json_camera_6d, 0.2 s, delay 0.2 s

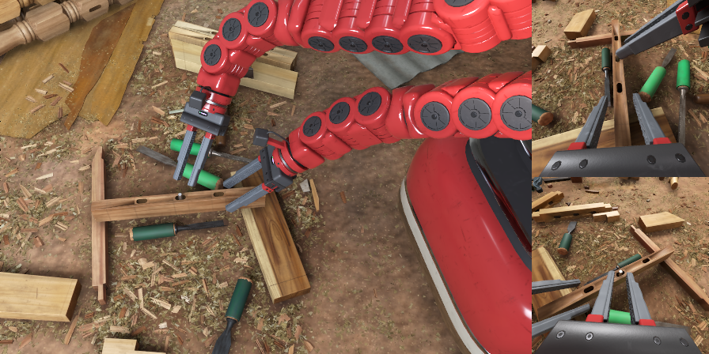R -153 0 1011, -34 93 16, -90 -37 24, 21. L -68 35 1042, -74 46 48, -13 -81 57, 46. Camera 937, 3 -58 -81
{"right": {"position": [-0.153, 0.000, 1.011], "rotation": [-0.278, 0.067, -0.958, -0.899, -0.370, 0.235], "gripper": 0.021}, "left": {"position": [-0.068, 0.035, 1.042], "rotation": [-0.656, -0.364, -0.662, -0.128, -0.810, 0.572], "gripper": 0.046}}

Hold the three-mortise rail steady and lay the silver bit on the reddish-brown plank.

{"right": {"position": [-0.160, 0.019, 1.016], "rotation": [-0.284, 0.076, -0.956, -0.895, -0.379, 0.236], "gripper": 0.021}, "left": {"position": [-0.068, 0.036, 1.043], "rotation": [-0.660, -0.365, -0.657, -0.128, -0.807, 0.577], "gripper": 0.018}}
